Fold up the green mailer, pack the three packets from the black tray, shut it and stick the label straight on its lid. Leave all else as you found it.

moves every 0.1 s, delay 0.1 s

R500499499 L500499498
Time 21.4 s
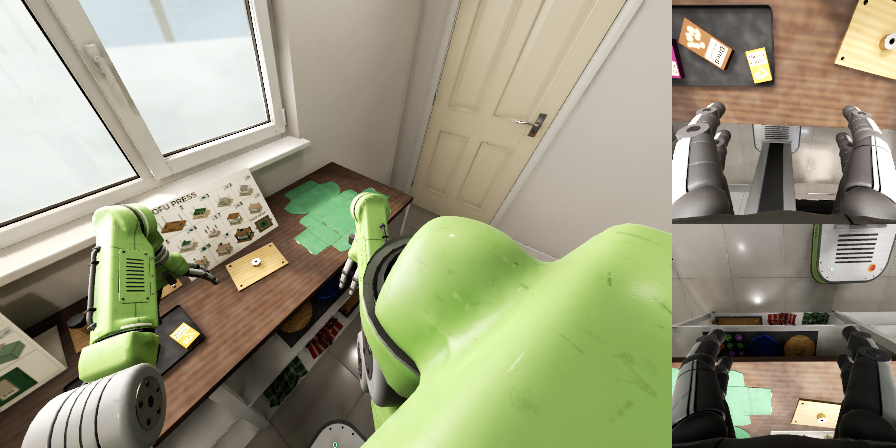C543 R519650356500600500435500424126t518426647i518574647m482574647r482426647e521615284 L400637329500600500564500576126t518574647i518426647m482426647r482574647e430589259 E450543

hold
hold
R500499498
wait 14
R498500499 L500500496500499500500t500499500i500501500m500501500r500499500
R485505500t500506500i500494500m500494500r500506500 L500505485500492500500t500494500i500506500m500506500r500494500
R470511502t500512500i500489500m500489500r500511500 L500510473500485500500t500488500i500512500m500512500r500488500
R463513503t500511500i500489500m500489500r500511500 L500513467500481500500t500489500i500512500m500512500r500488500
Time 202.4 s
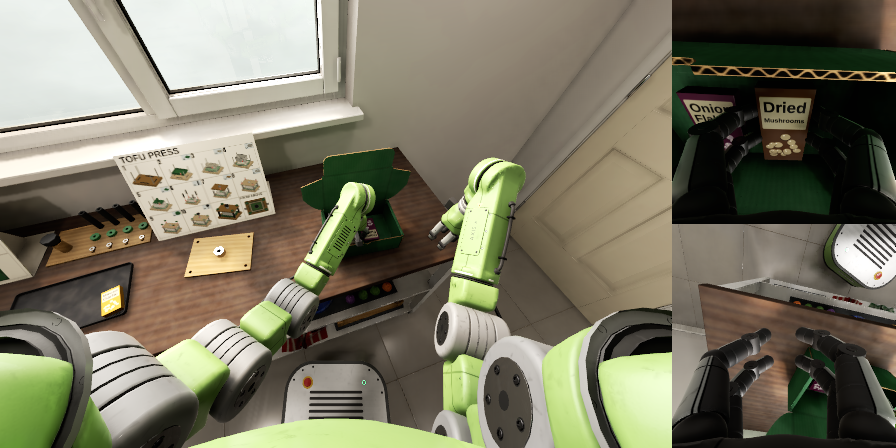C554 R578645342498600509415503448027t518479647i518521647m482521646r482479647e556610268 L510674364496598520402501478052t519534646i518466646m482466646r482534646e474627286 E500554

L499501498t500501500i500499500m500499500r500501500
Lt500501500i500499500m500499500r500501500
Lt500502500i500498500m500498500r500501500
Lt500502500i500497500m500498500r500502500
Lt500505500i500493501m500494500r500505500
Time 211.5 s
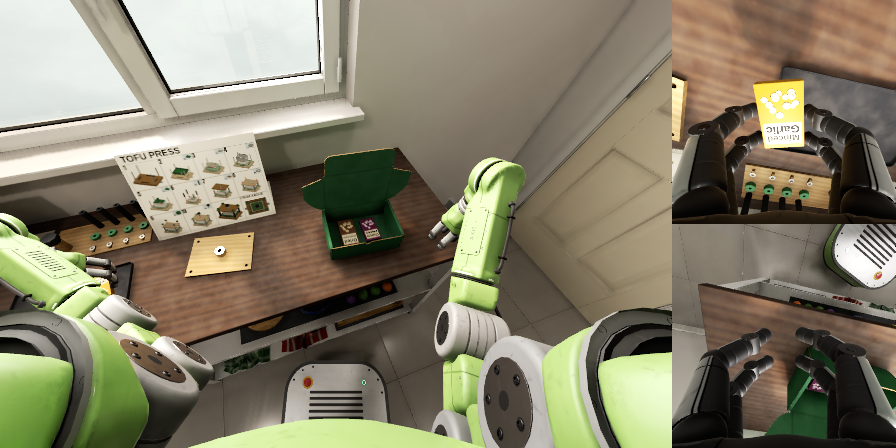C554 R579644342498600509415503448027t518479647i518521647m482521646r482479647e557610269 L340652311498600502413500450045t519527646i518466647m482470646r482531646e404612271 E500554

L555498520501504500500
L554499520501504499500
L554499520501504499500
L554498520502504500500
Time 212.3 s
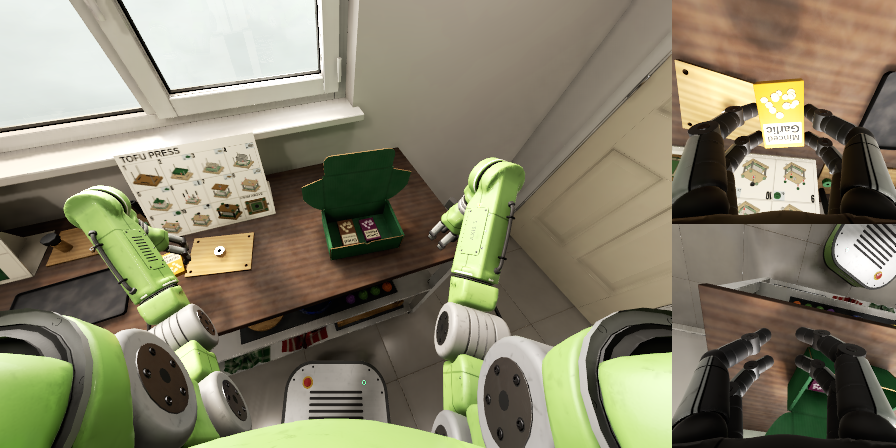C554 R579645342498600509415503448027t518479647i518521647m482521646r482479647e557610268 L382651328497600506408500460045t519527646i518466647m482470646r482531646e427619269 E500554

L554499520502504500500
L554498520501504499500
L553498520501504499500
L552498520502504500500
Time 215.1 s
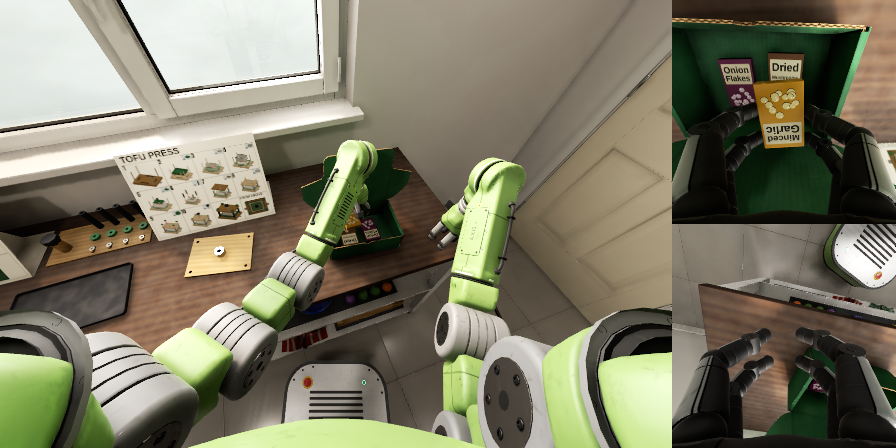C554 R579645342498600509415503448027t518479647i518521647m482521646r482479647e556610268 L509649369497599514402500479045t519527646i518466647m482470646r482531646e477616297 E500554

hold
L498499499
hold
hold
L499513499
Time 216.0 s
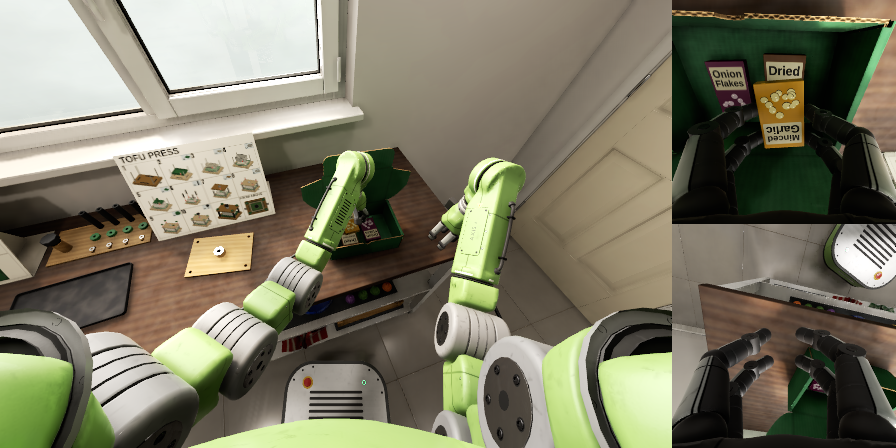C554 R578645342498600509415503448027t518479647i518521647m482521646r482479647e556610268 L508659369497599513402500479045t519527646i518466647m482470646r482531646e476620295 E500554

L499516498
L499512498
L499511499
L499506499
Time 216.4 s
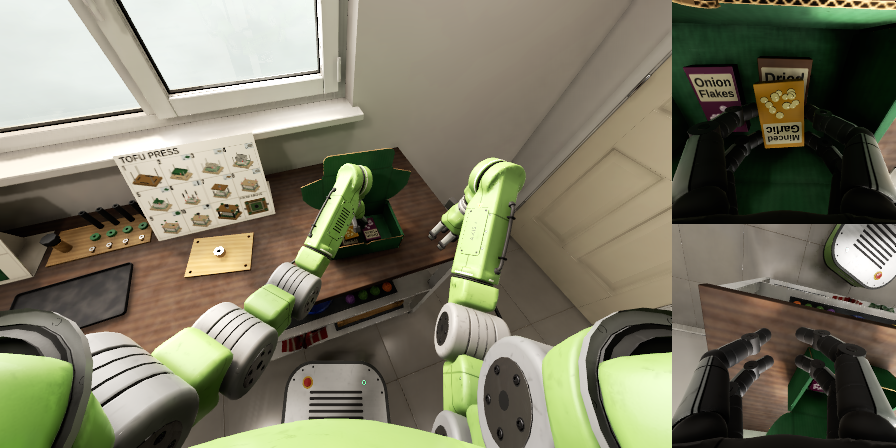C554 R578645342498600509415503448027t518479647i518521647m482521646r482479647e556610268 L508668369497599513402500479045t519527646i518466647m482470646r482531646e475622293 E500554

hold
hold
R492498501500499500500 Lt500497499i500506499m500507499r500493499
R484497503501498500500 L499498499t500501500i500501500m500501500r500499500
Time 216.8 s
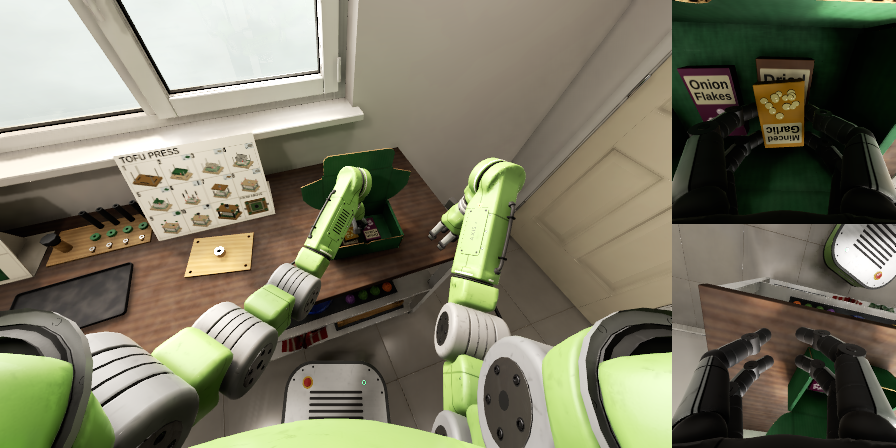C554 R578645342498600509415503448027t518479647i518521647m482521646r482479647e556610268 L508669369497599513402500479045t519527646i518466646m482470646r482531647e475622293 E500554

R481497505 L499488499i500499500m500499500r500501500
R481497505501498500500 L498475499t500501500i500498500m500498500r500501500
R481496504 L498463498500502500500t500502500i500498500m500498500r500502500
R481496503501498500500 L495457496500504501500t500503500i500497500m500497500r500503500
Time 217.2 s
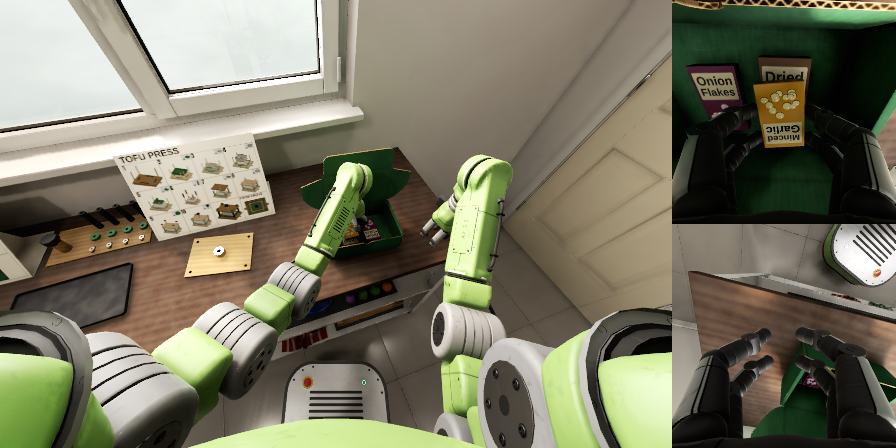C554 R572644344498600510416504445027t518479647i518521647m482521646r482479647e555610268 L508664369497599514402500479048t519529646i518464646m482468647r482533647e476621294 E500554

R481496504501498500500 L489463493500509501500t500508500i500495500m500495500r500505500
R481497504501498500500 L482475490500514502500i500497500m500496500
R481497505501498500500 L479485489499516503500i500499500
R481497504501498500500 L479490488499517503500i500502500
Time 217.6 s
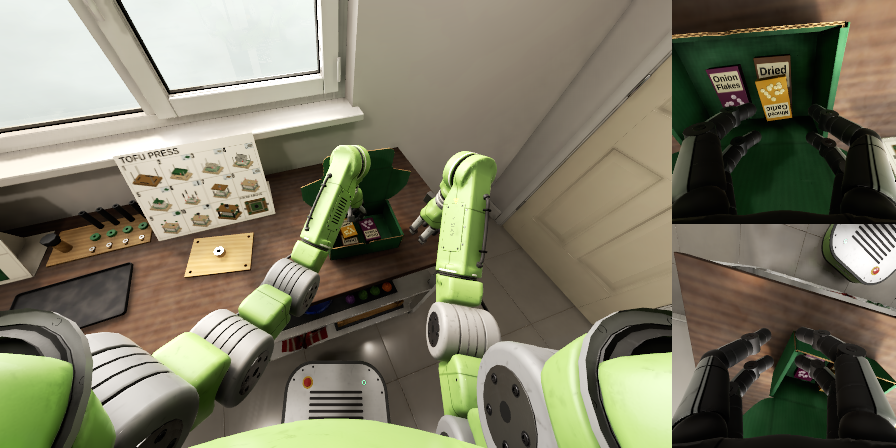C554 R564643346498599511418504443027t518479647i518521647m482521646r482479647e552610269 L504650367497599515400499491059t519536646i518460646m482464647r482536647e474619294 E500554

R482497504501498500500 L479493488499517503500
R482497504501498500500 L479494488499517503500
R482496504501498500500 L479494488499517503500
R481496504501498500500 L479494488499516502500
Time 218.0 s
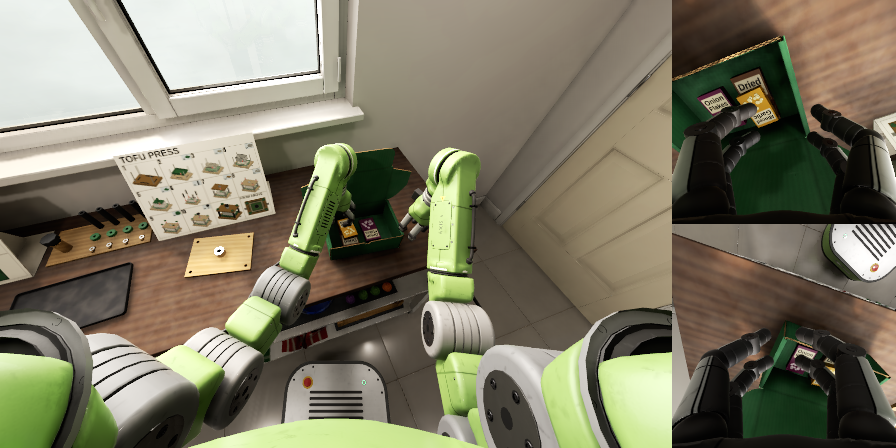C554 R556642349498599512420505441027t518479647i518521647m482521646r482479647e551610271 L496646362497599514401495516059t519537646i518462646m482463647r482537647e470619289 E500554

R481497505501498500500 L480495488499516502500
R481498505501498500500 L480495488499517503500
R482497504501498500500 L479495488499517503500
R482496504501498500500 L479495488499517503500
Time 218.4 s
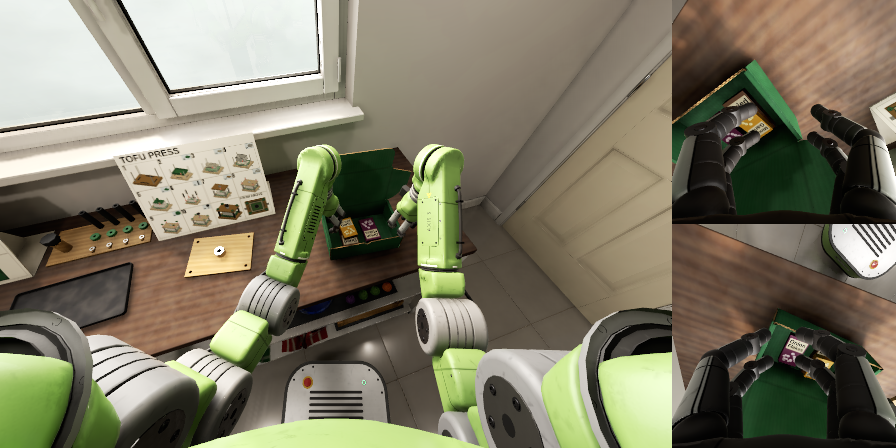C554 R549641351498599513421506439027t518479647i518521647m482521646r482479647e548610273 L487644357497599514409492540059t519537646i518462646m482463647r482537647e465618284 E500554

R482497504501498500500 L480495488499516503500
R484497504501498500500 L482495489499515502500
R490498502 L488497493500510501500
R496498500 L496499497500504501500
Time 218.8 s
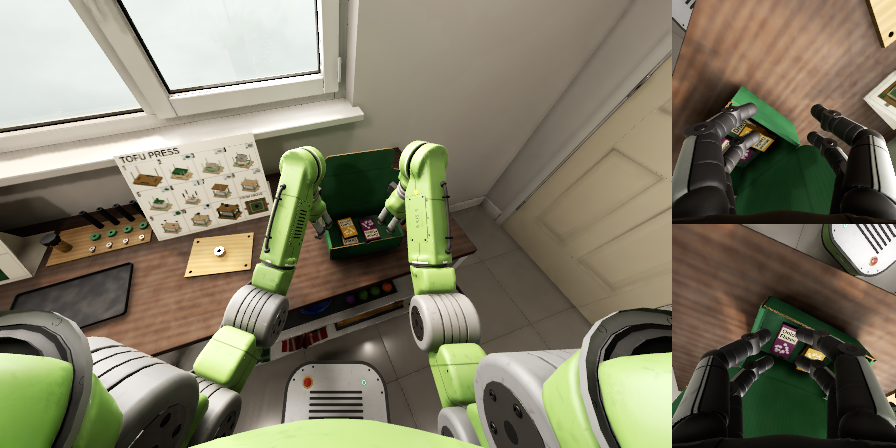C554 R541640353498599514423507436027t518479647i518521647m482521646r482479647e546610275 L479642353497599514421489561059t519537646i518462646m482463647r482537647e460616279 E500554

hold
hold
L500499499
Le498479493
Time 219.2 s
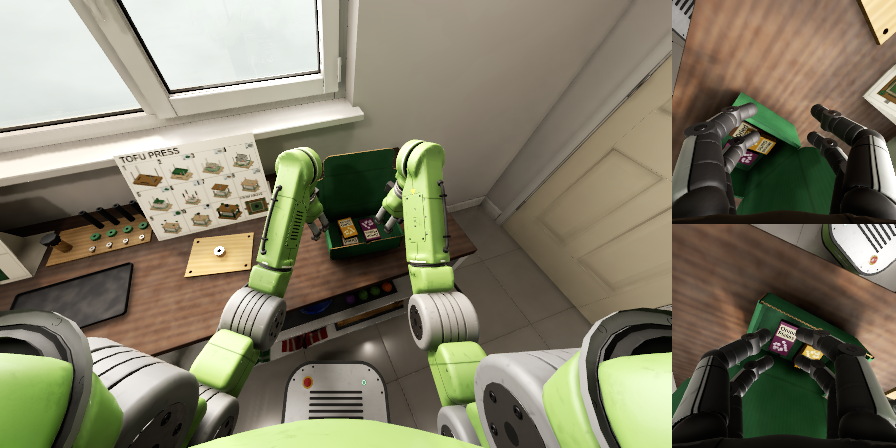C554 R540639354497599514423507436027t518479647i518521647m482521646r482479647e546610275 L478642352497599514424489564059t519537646i518462646m482463647r482537647e460616278 E500554

hold
R499498499
hold
R500499499
hold
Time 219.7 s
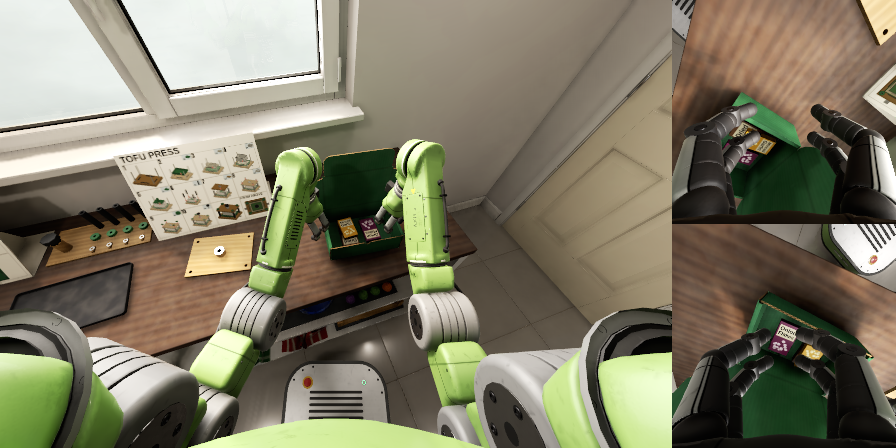C554 R540639354497599514423507436027t518479647i518521647m482521646r482479647e546610275 L478642352497599514424489564059t519537646i518462646m482463647r482537647e460616278 E500554

hold
R500497499 L500497499
R500491499e500491501 L500490499e500491501
R500482499e500483501 L500482499e500483501
R500476498e500477502 L499476499e500477501
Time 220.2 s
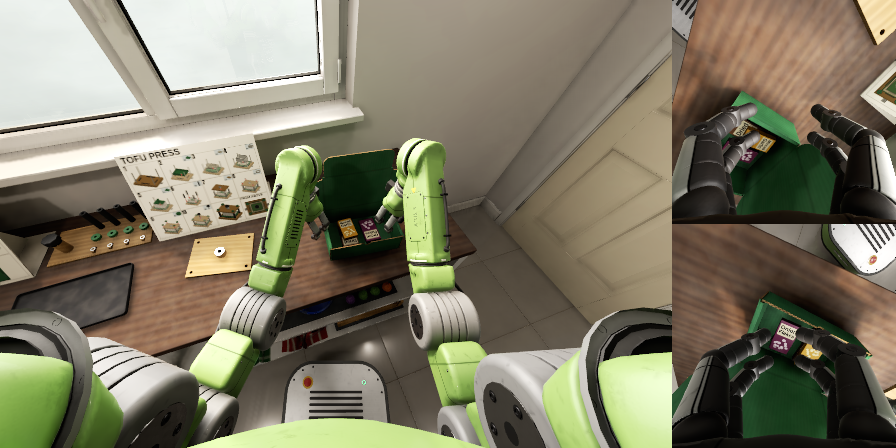C554 R540638354497599514423507436027t518479647i518521647m482521646r482479647e546610275 L478641352497599514424489564059t519537646i518462646m482463647r482537647e460616278 E500554

R499473498e500475502 L499473498e500474502
R499474499e500475502 L500474498e500475501
R499476499e500477502 L500477499e500477501
R500480499e500479501 L500480500e500480501
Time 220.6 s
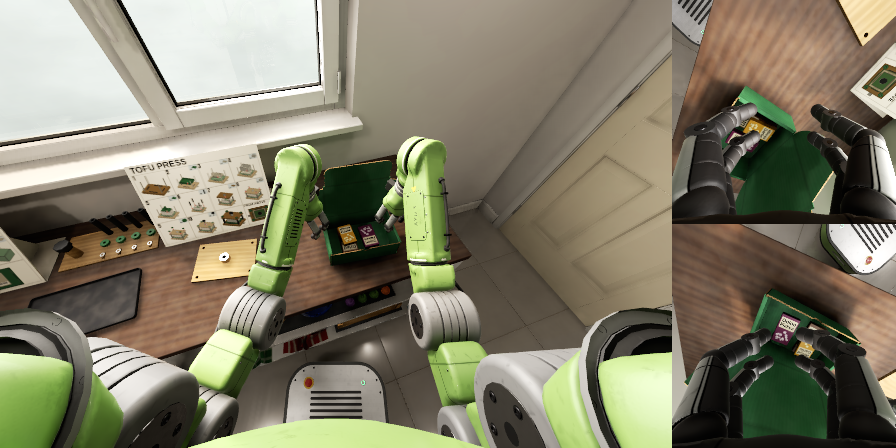C554 R540637354497599514423507436027t518479647i518521647m482521646r482479647e546609275 L478641352497599514424489564059t519537646i518462646m482463647r482537647e460614278 E500554

R500485499e500483500 L500485499e500484500
L500493499e500493501
Re501498501 L499498499e500499501
hold
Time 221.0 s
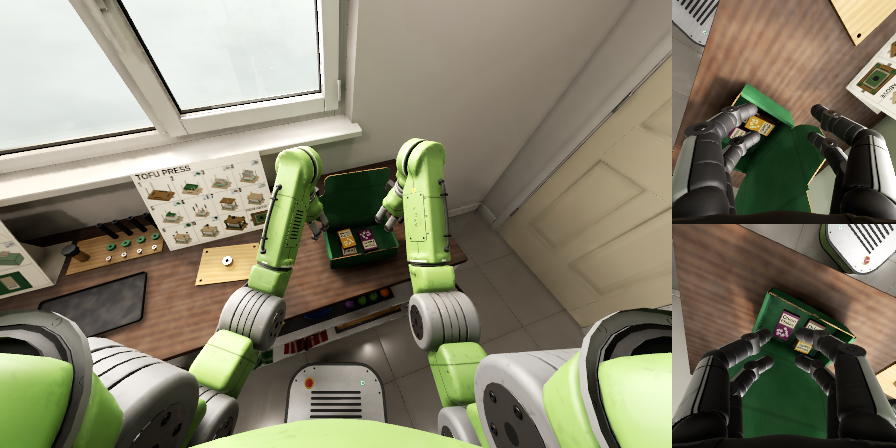C554 R540638354497599514423507436027t518479647i518521647m482521646r482479647e546609275 L478641352497599514424489564059t519537646i518462646m482463647r482537647e460615278 E500554

hold
hold
B501496502
B504487508
B508474516
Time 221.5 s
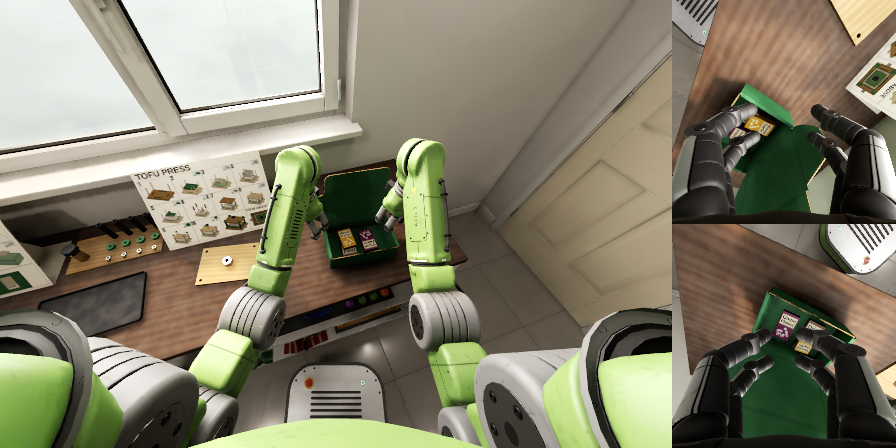C554 R540638354497599514423507436027t518479647i518521647m482521646r482479647e546609275 L478641352497599514424489564059t519537646i518462646m482463647r482537647e460615278 E500554

B511463523
B514453528
B516446531
B518443534
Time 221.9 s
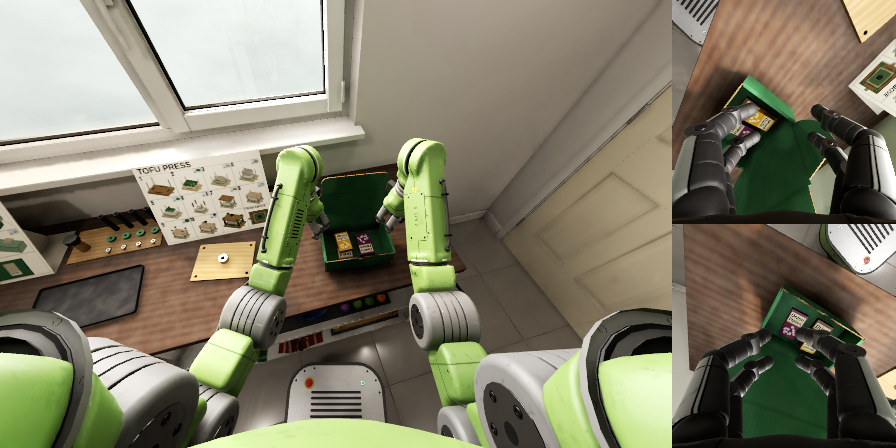C554 R541638354498599514423507436027t518479647i518521647m482521646r482479647e548609276 L479641353497599514424489564059t519537646i518462646m482463647r482537647e462615279 E500554

B518444534
B517448532
R497499499500500500500 B514455528
B511464522
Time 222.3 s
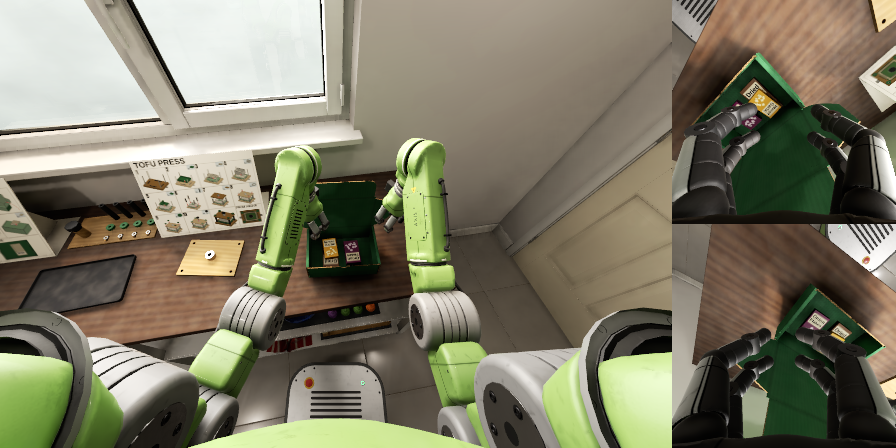C554 R540639354497599514423507436027t518479647i518521647m482521646r482479647e545609275 L477641352497599514424489564059t519537646i518462646m482463647r482537647e458615278 E500554

B507475515
B504488508
hold
hold
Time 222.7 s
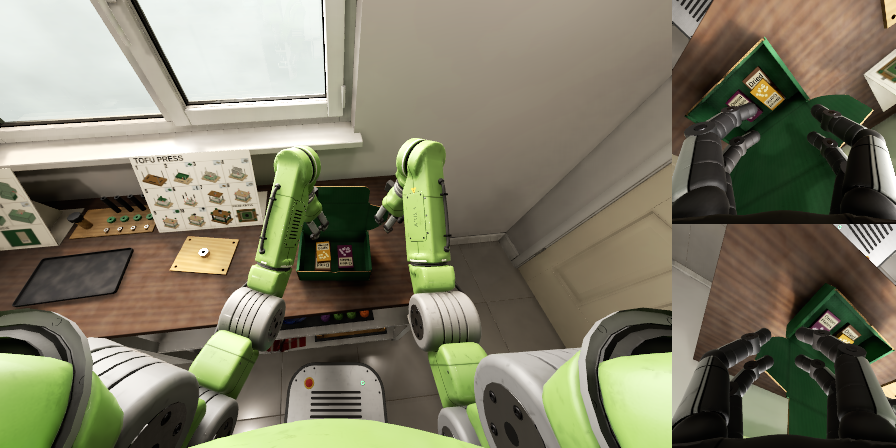C554 R539639353497599514423506436027t518479647i518521647m482521646r482479647e544609274 L476641352497599514424489564059t519537646i518462646m482463647r482537647e457615277 E500554

hold
hold
R503500500
hold
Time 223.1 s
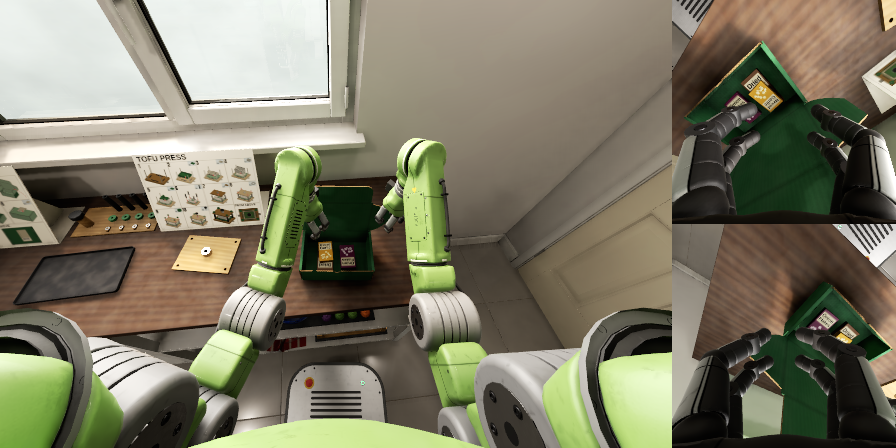C554 R541638354497599514423507436027t518479647i518521647m482521646r482479647e547609275 L478641352497599514424489564059t519537646i518462646m482463647r482537647e461615278 E500554

hold
hold
hold
R498497498501494499500 L492496499501506501500t500499501i500501500m500501500r500499500
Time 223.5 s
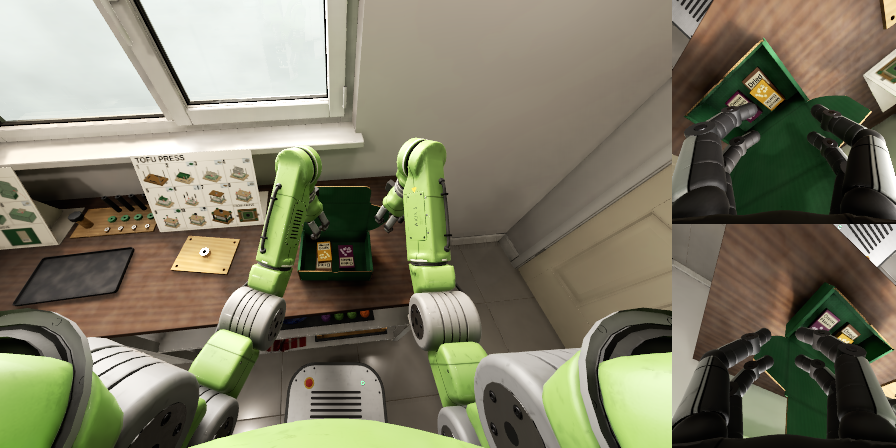C554 R540638354497599514423507436027t518479647i518521647m482521646r482479647e546609275 L477641352497599514424489564059t519537646i518462646m482463647r482537647e459615278 E500554

R499495498501489497500e500500500 L487493500501511501500t500494501i500507500m500507500r500493500e494493496
R499494498502487497500 L485492499501514502500t500488500i500512500m500512500r500488500
R499494499502487497500 L484493499501514502500t500488500i500512500m500512500r500488500
R499495498502486497500 L484493499501514502500i500512500m500511500r500489500
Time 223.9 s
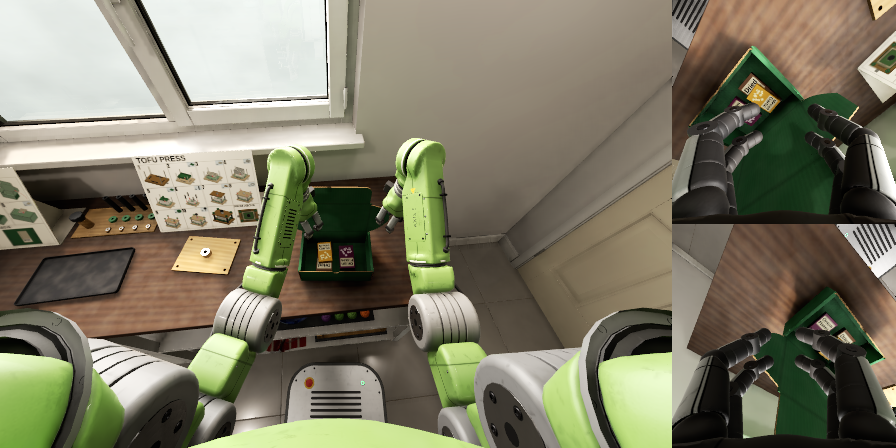C554 R540637353498599516434510425027t518479647i518521647m482521646r482479647e546609274 L473640352497599516435486575043t519529647i518469647m482470647r482530647e457613276 E500554

R499495498501486497500 L485492500502514502500t500496499i500505499m500505499r500494499
R499495499501487497500 L484492501502514502500t500498500i500501500m500501500r500498500
R499494499502487497500 L485492501501514501500i500501500m500501500r500498500
R499494500502487497500 L485493501500513501500t500496499i500506499m500506499r500493498
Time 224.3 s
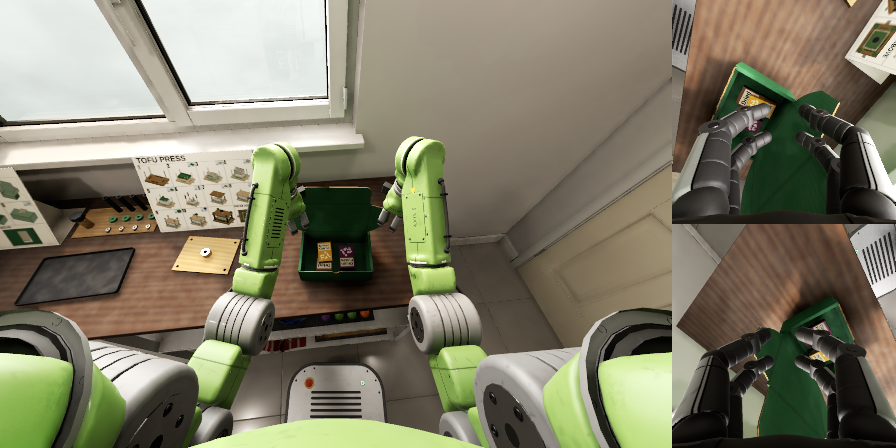C554 R540636353499599517449514415027t518479647i518521647m482521646r482479647e545608274 L467637353498598518450483585030t519523646i518477646m482477646r482522646e455612275 E500554

R498495501501486498500 L486493503500513501500t500498500i500502500m500502500r500499500
R498496503500486498500 L487493505500514501500t500498499i500503499m500503499r500497499
R499496506499486499500 L488494507499514501500t500501501i500499501m500498501r500502501
R499497510498487500500 L490495510498513500500
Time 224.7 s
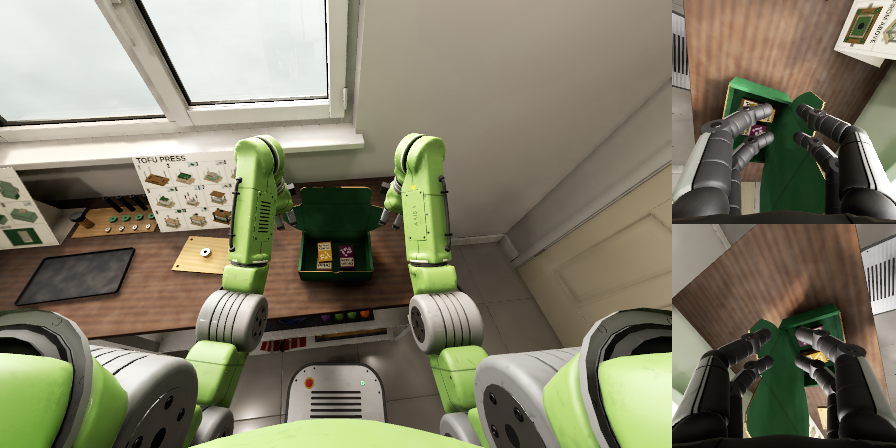C554 R539634355499598518470517406027t518479647i518521647m482521646r482479647e545605275 L460634355501598518471483594024t519520646i518480646m482481646r482519646e452608277 E500554

R498497513497487500500 L492497514497513499500
R498499519495488501500 L496499519495512498500r500501500
R498501523493489503500 L500500523493511497500
R497501526492490504500 L502501526492511496500
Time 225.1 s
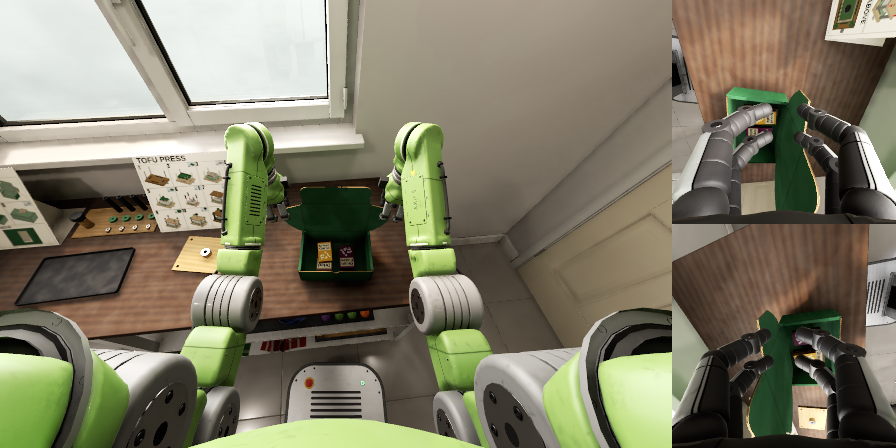C554 R538633362495599510488510401027t518479647i518521647m482521646r482479647e546599286 L458633362506599511489490599027t519522647i518479647m482479647r482521647e451601287 E500554

R497501525493490504500 L503501525493510496500
R499499515496494502500 L502499515496506498500
hold
R500498496
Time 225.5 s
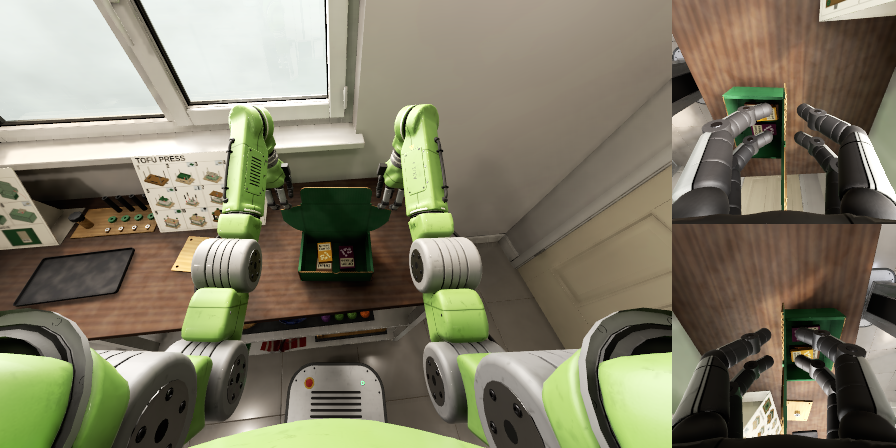C554 R537634369490600500500500400027t518479647i518521647m482521646r482479647e546593294 L459634369510599500501500600027t519522647i518479647m482479647r482521646e450595295 E500554

hold
L500499498
hold
R500502502
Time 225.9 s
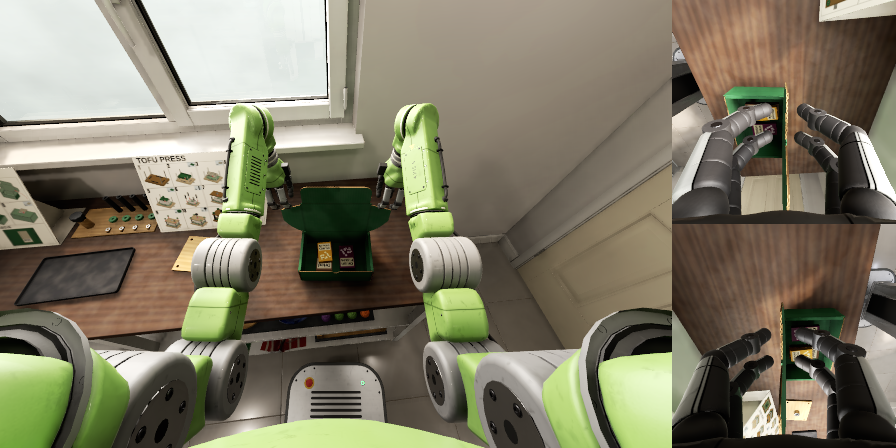C554 R537633370490600501499501400027t518479647i518521647m482521646r482479647e546593295 L459633370510599501501499600027t519522647i518479647m482479647r482521646e450596296 E500554

hold
hold
hold
hold
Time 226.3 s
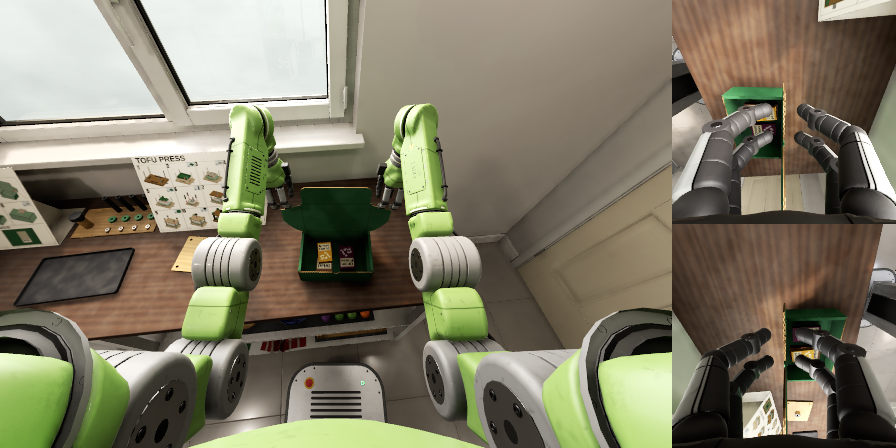C554 R537634370490600501499501400027t518479647i518521647m482521646r482479647e546594294 L459634370510599501501499600027t519522647i518479647m482479647r482521646e450596295 E500554

hold
R498513499t500505500i500495500m500495500r500505500 L503512499t500494500i500505500m500505500r500495500
R496525499 L505525499
R495531499t500505500i500495500m500495500r500505500 L506531498t500494500i500506500m500506500
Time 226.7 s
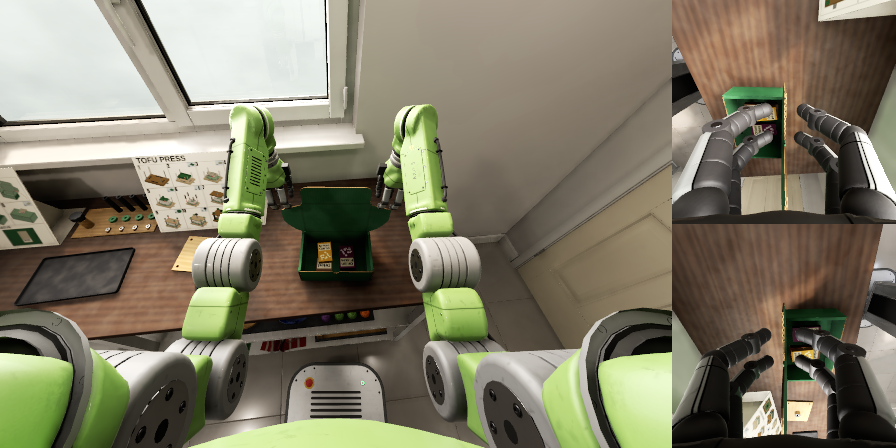C554 R537636370490600501499501400025t518479647i518520647m482520647r482480647e546595295 L459635370510599501501499600025t519521647i518479647m482479647r482520646e451597296 E500554

R495527499t500505500i500495500m500495500r500505500 L506528498t500494500i500506500m500506500r500495500
R496517497500501501500t500505500i500495500m500495500r500505500 L504517498500498500500t500494500i500506500m500506500r500495500
R499505497500503501500t500505500i500495500m500495500r500505500 L501505497500497500500t500494500i500506500m500506500r500495500
R500499498501504500500t500505500i500495500m500495500r500506500 L500499497500497500500t500494500i500506500m500506500r500495500
